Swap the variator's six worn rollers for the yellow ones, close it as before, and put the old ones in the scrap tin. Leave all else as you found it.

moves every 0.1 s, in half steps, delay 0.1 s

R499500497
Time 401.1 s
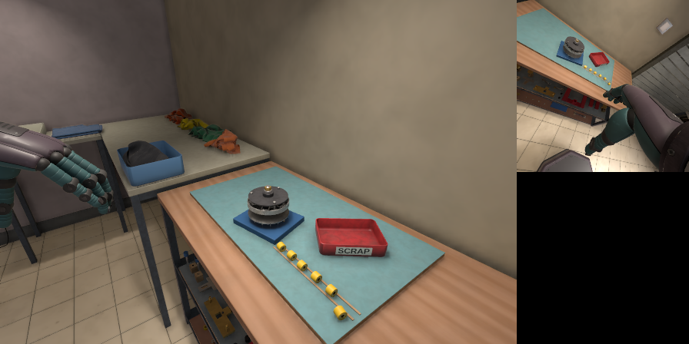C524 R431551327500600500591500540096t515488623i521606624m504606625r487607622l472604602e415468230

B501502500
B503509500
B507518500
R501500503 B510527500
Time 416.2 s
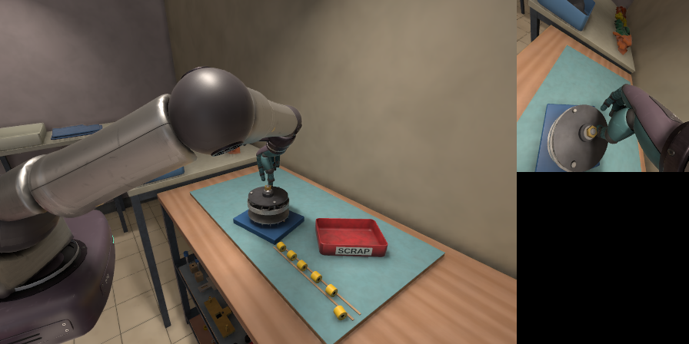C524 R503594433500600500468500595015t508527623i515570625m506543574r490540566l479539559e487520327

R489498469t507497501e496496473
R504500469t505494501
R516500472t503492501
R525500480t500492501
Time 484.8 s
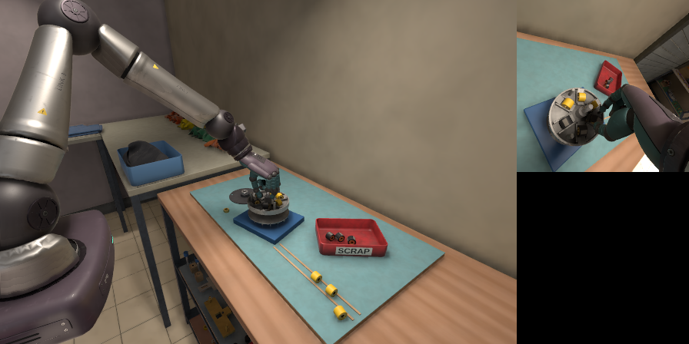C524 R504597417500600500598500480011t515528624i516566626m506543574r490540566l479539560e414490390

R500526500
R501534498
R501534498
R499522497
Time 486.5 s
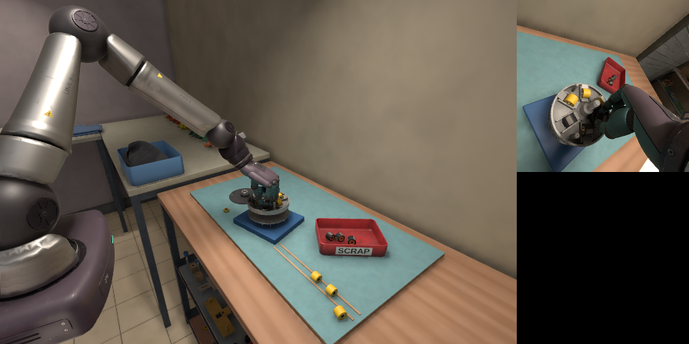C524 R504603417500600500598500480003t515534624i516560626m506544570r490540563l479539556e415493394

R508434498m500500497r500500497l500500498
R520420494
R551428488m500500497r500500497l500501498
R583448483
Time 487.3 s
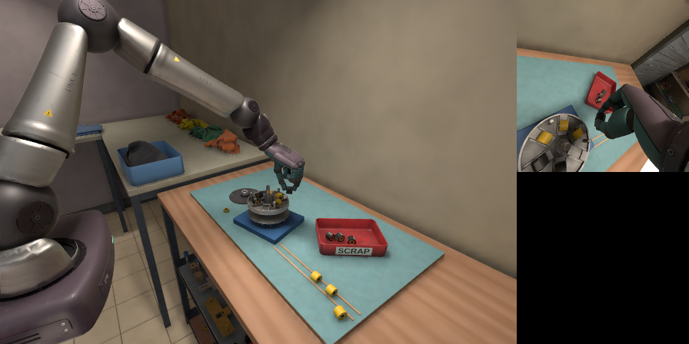C524 R523591414500600500598500480003t515534624i517560626m506544564r490541557l479541552e425489387

R614554476
R609562476
R601568478r500501499
R587568480
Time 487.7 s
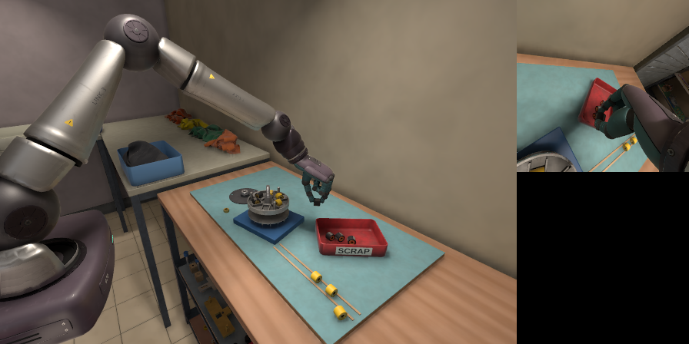C524 R541600410499600500598500480004t515534624i517560626m506545562r490542557l478542551e442498389

R562562486
R538550489
R518532495
hold
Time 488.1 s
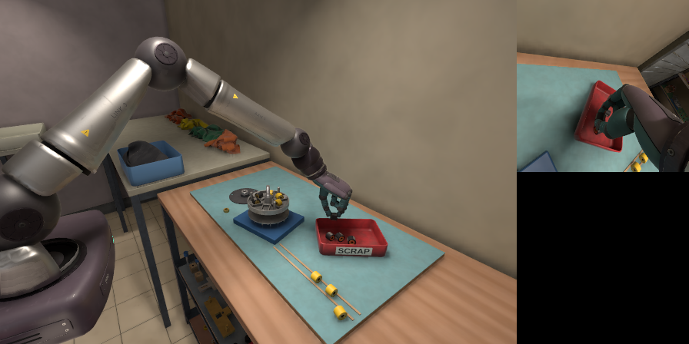C524 R552610408500600500598500480004t515534624i517560626m506545562r490542556l478542551e453508390

hold
Rt503513496r500501500
hold
hold
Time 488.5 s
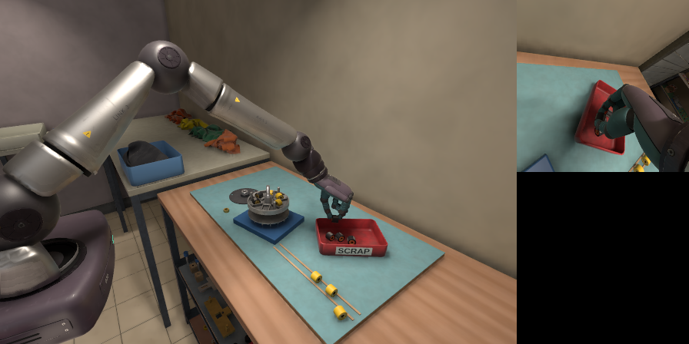C524 R552611408500600500598500480004t516534624i517560626m506545562r490543556l478542551e454509390

R499512497
R499524497
R499538497
R499544497
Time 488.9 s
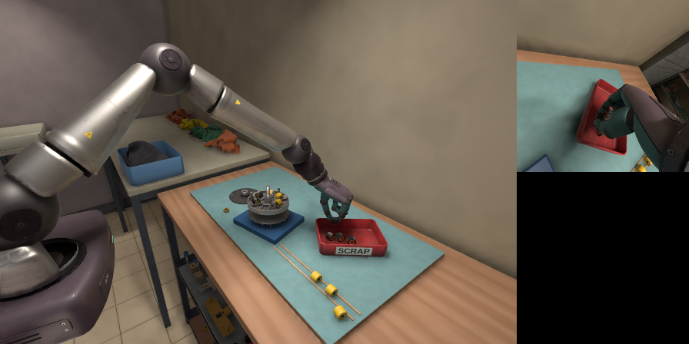C524 R552613408500600500598500480004t516534624i517560626m506545562r490543556l478542551e454510391

R498542499
R498534499t501511497i501489496
R498520499t500504499i500496499
Rt500499500i500501500
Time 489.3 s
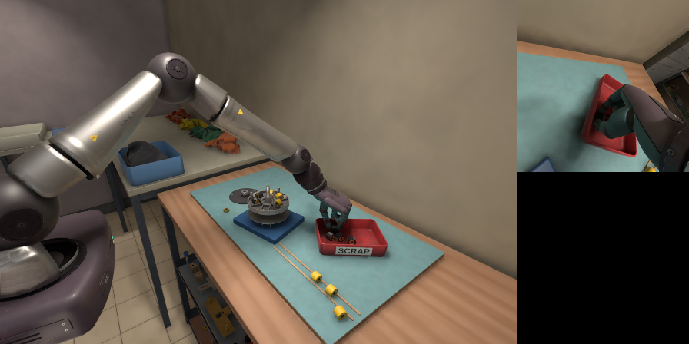C524 R552620408500600500598500480004t516533624i516560626m506545562r490543556l478542551e456515393

Rt500497500i500503500
R499500497t500495500i500505500
hold
Rm500499503r500499502l500499501
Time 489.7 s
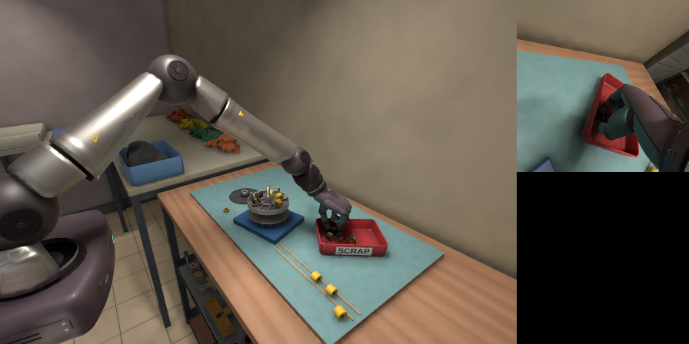C524 R552621408500600500598500480010t516529624i516564626m506545562r490543556l478542551e456515393

Ri499501500m500499507r500498504l501497503
R499494497t499500500m500499509r500499503l500498505
R499478497m500499507r500499506l500499503
R498460492500502500500t499500500m500500505r500499505l500500502
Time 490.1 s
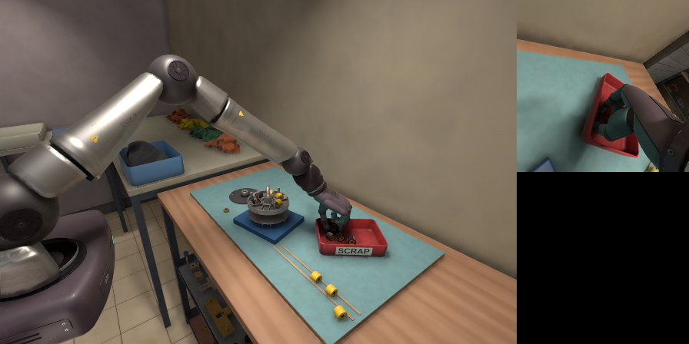C524 R552621408500600500598500480012t516528624i516566626m507543570r490541560l478539555e456515393

R493450467500512500500r500499505l500501503
R487450436500524500500
R480460403500536500500m500501501r500500502l500501503
R476474379500544500500
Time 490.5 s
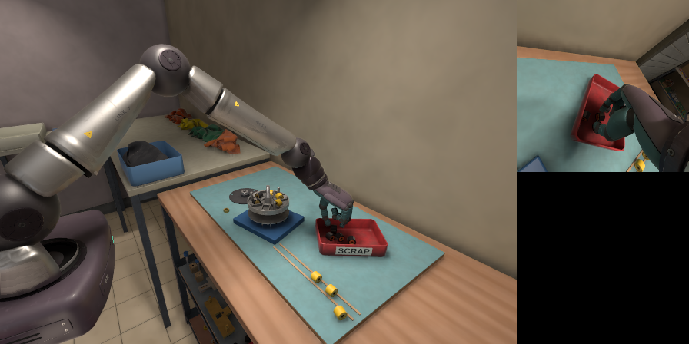C524 R551614402500600500596500472012t515528624i515566626m507543573r490540565l478540558e454511392

R474486368500548500500l501499502
R472492364500548500500l501499501
R473498363500548500500
R471502362500548500500
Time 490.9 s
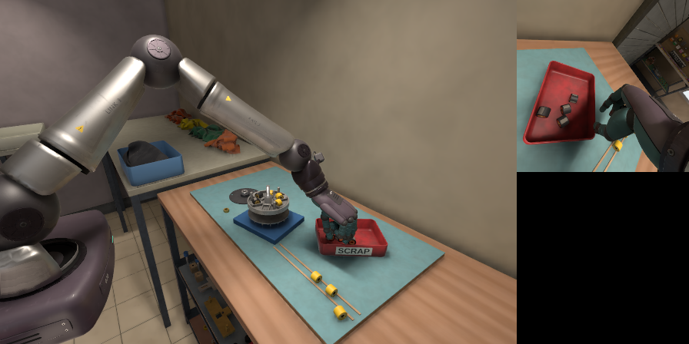C524 R547611381500600500586500448012t515528624i515566626m507544574r490540566l479539560e451507391

R473506363500550500500
R473508363500548500500
R474512368500546500500
R476514376500544500500e531508482
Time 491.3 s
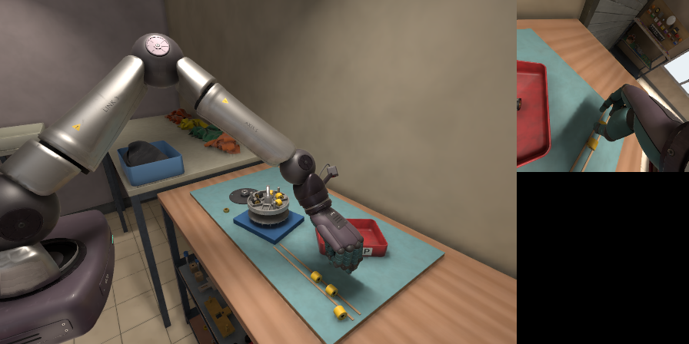C524 R543612359500600501568500427012t515528624i515566626m507544574r490540566l479539560e452506389

R479518400499536502500
R485520428499528502500
R491516458
R494508480500508500500
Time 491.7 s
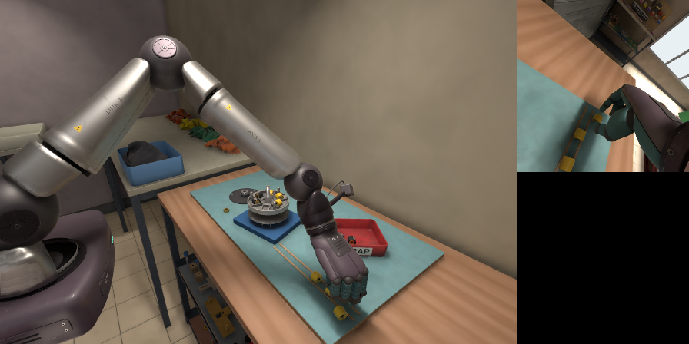C524 R540615344500600500552500415012t515528624i515566626m507544574r490540566l479539560e457507387

hold
hold
hold
R501506498500514500500
R501512498500526500500
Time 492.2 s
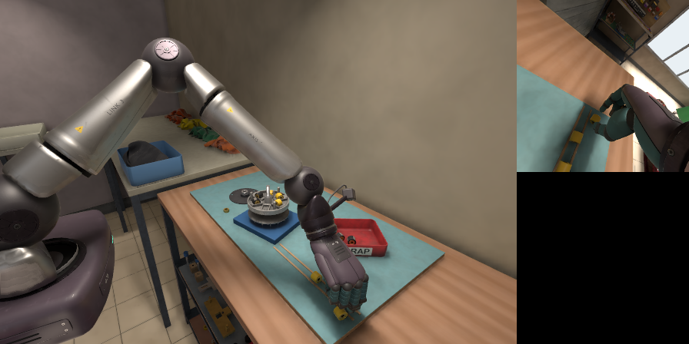C524 R539616342500600500550500414012t515528624i515566626m507544574r490540566l479539560e458508387

R502516497500534500500
R501520496500532500500
R499524497500522500500
R499528497500512500500
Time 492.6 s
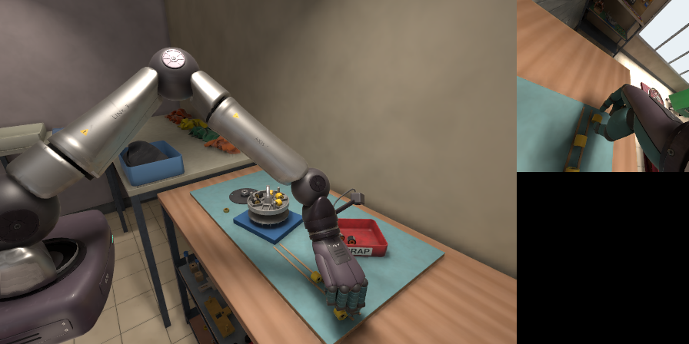C524 R540618342500600500536500407012t515528624i515566626m507544574r490540566l479539560e460513389

R498520499
hold
hold
Rt500505500i500494500
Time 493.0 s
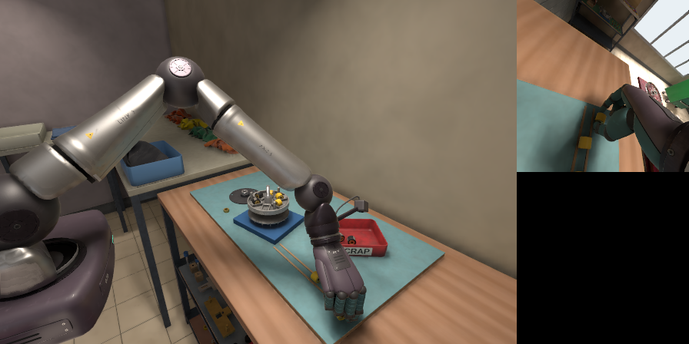C524 R540622342500600500531500405012t515528624i515566626m507544574r490540566l479539560e461517390

R499500497
Rt500505500i500493500
Rt500505500i501493500
Rt500504499i501495498
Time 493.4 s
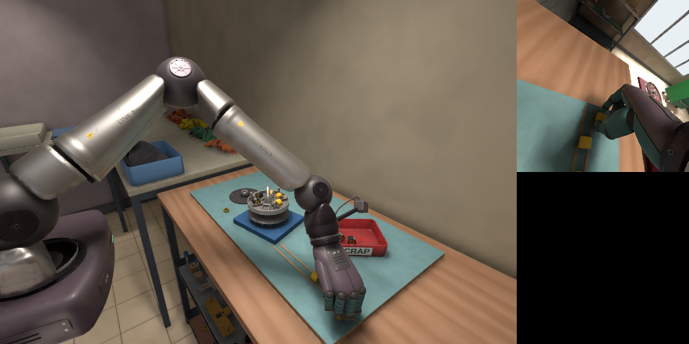C524 R540622342500600500531500405006t515531625i515561626m507544574r490540566l479539560e461517390

Rt501509497i502490496m500500498r500500498l500500498
Rt501514495i502486494m500500497r500500497
Rt501515495m500500497l501500497
R498496499i502486495m500500497r500500497
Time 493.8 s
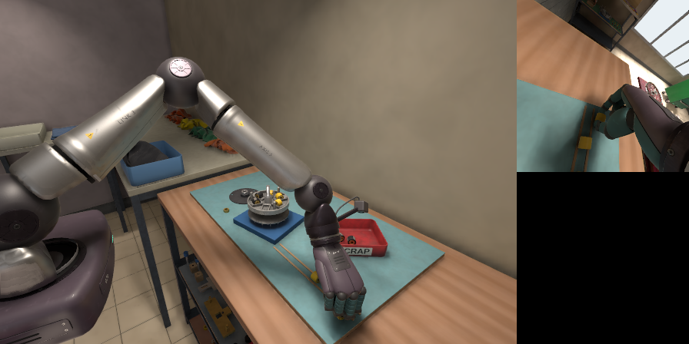C524 R540622342500600500531500405005t515532624i516559625m507544572r490540565l479539558e461517390

R497480501500498500500m500500497r500500497l501500497
R496460507500494500500m500500497
R484440528500482500500m500500497r500500497l500500498
R472428553500472500500m500500497l500500498
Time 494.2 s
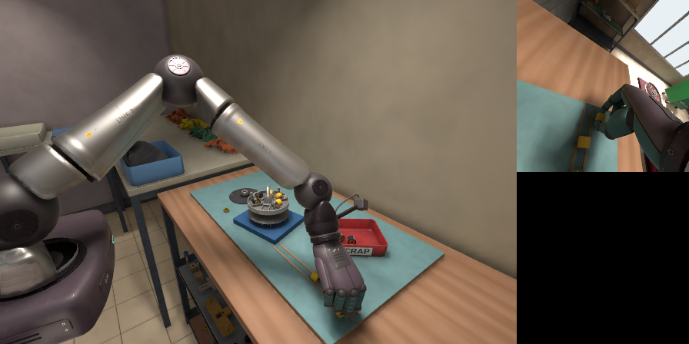C524 R539620342500600500532500405004t515533624i516559625m507544569r491540561l479539555e460515389

R460428579500464500500m500500497r499500497l500500498
R454434596500458500500
R447442606500456500500m500500497r500501498l500501498
R444450611500456500500
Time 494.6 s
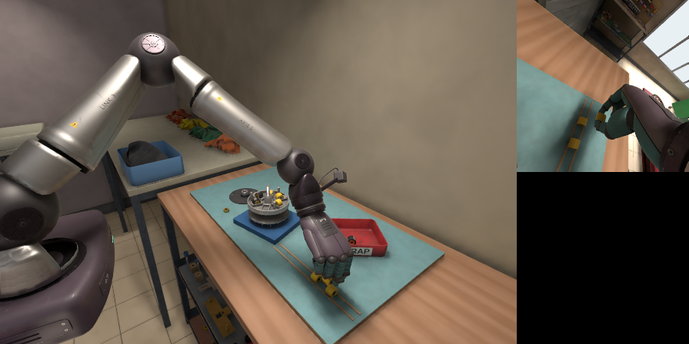C524 R534609353500600500549500413004t515533624i516559625m507544565r490540558l479539553e448504391

R443456613500456500500
R442460615500456500500m500501499r499501499l500501499
R443462616500456500500
R442466617502456501500
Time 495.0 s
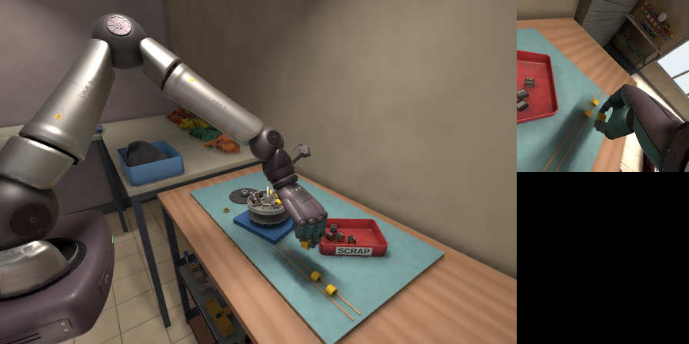C524 R525601372500600500569500428004t515533624i516559625m507545563r490541557l479541551e433496392

R442470617502456501500t502515495r500502499l500501500
R439472618502456501500
R439476618500456500500
R439482618500456500500
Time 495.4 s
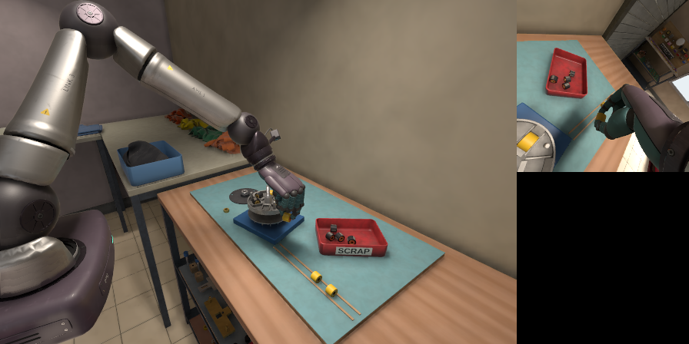C524 R516596392500600500585500447005t515533624i516559625m507545563r490543556l478542551e421491391

R443492613500458500500
R449502603502462501500
R463516574502468501500
R477528542502476501500
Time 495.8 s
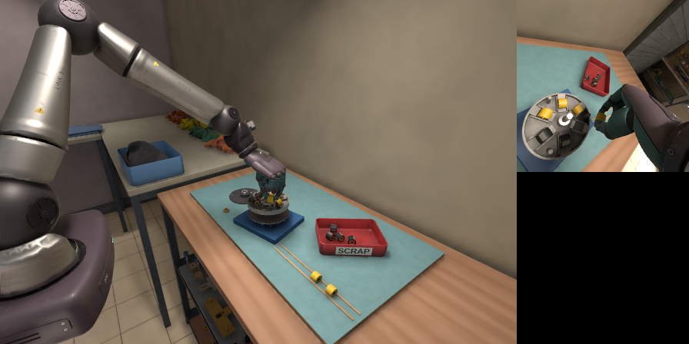C524 R507594411500600500595500469005t515533624i516559625m507545563r490543556l478542551e413490390

R488526518
R495516504501492498500
hold
hold
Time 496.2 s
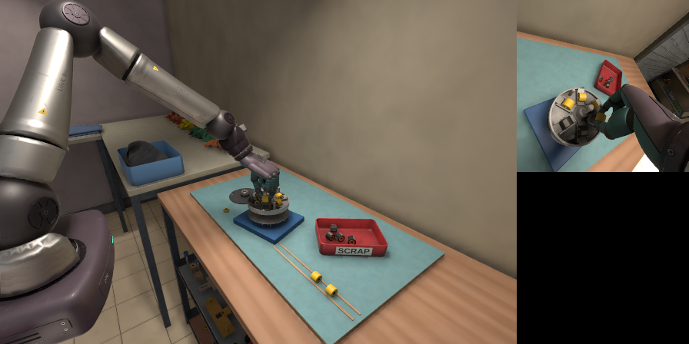C524 R504598417500600500598500479005t515533624i516559625m507545563r490543556l478542551e413491392

hold
hold
R499508497500504500500
R499518497500506500500
R499526497
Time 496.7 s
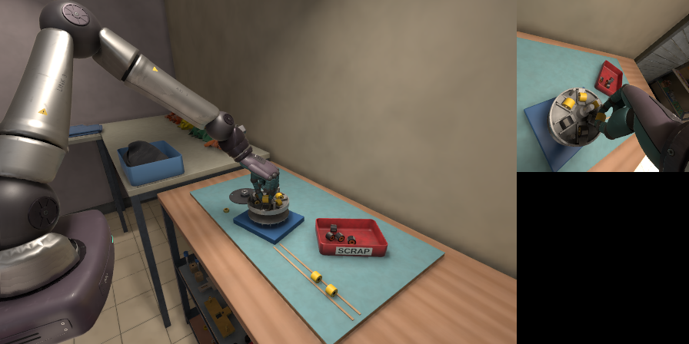C524 R504599417500600500598500480005t515533624i516559625m507545563r490543556l478542551e413491392

R498528499
R499520497
hold
R499502497
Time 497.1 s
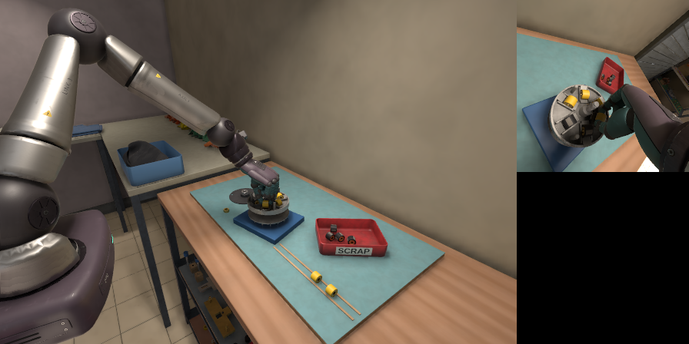C524 R504603417500600500597500478005t515533624i516559625m507545563r490543556l478542551e413494395

hold
hold
Rt501507498i501493498
Rt500499500i500499500
Rt500498500i500502500
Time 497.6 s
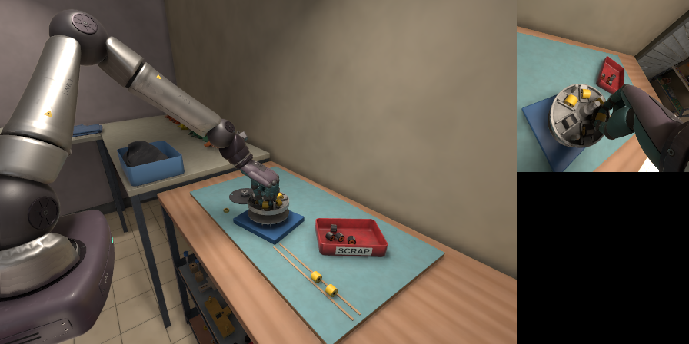C524 R504604417500600500597500478005t515532624i516560625m507545563r490543556l478542551e413494395

Rt500496500i500504500
hold
hold
Ri499502500m500498503r500498504l501498502
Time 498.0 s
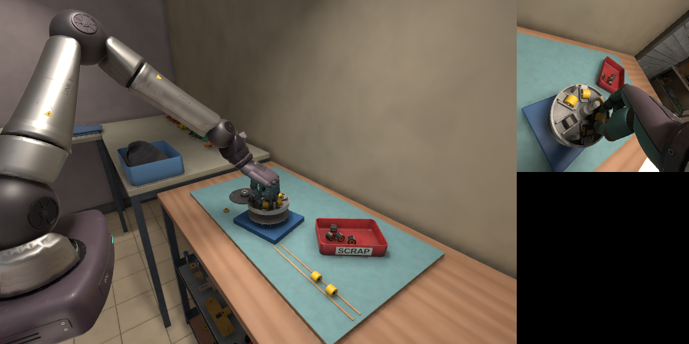C524 R504603417500600500597500478011t515528624i516563626m507545563r490543556l478542551e413494395

Rm500499504r500499504l500499503
R499490497m499500506r500498507l501498506
R499474497i500501500m499500504l500499503
R498464499500508500500m500498505r500500504l501498503
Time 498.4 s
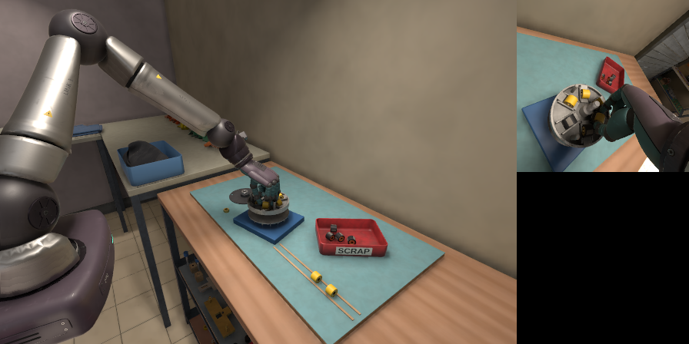C524 R504603417500600500597500478012t515528624i515565626m506544568r490541561l479540555e413494395

R494466501500518500500m500498504r500500502l500499503e492492490
R493476503500530500500m500499504r500500502e491504503
R491484503500538500500e490514515
R489490505500544500500r500500502e489522524
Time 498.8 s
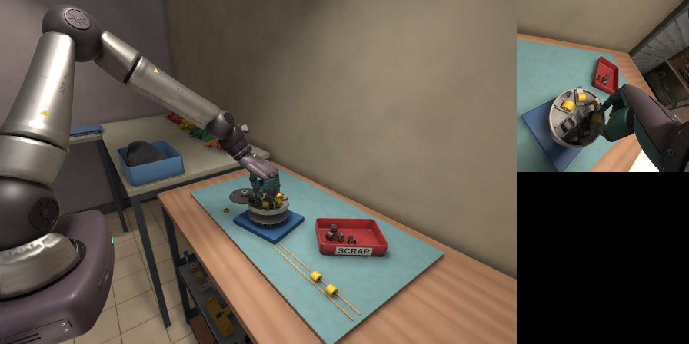C524 R503598417500600500595500467011t515528624i515566626m506542572r490541565l478539559e412493393

R488492507500546500500m500501501e490526527
R487492508502546501500m500501501e494528527
R487494508500546500500m500501501e497530527
R488494507500546500500e501530524
